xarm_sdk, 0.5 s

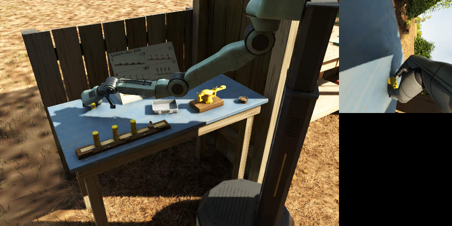R 928 98 859, 42 -57 -71, 80 59 0, 16, tips 20 31 148, 20 80 150, 8 52 90, -13 49 80. Base. Camera -4 1171 1641, 33 -78 -53, -93 -38 -2
arm.set_servo_cartesian([927.7, 97.7, 859.2, 180.0, 45.0, 126.5])
arm.set_gripper_position(121)
arm.move_thumb(19.7, 30.8, 148.3)
arm.move_index(20.2, 80.1, 150.2)
arm.move_middle(7.7, 52.3, 89.8)
arm.move_ring(-13.2, 48.6, 79.9)
base.move(0.0, 0.0, 0.0)

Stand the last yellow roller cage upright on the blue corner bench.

arm.set_servo_cartesian([927.6, 97.9, 859.5, 179.9, 45.0, 126.5])
arm.set_gripper_position(74)
arm.move_thumb(18.8, 32.9, 148.4)
arm.move_index(21.2, 74.2, 149.4)
arm.move_middle(7.5, 52.1, 89.8)
arm.move_ring(-13.2, 48.7, 80.0)
base.move(0.3, 0.0, 0.0)
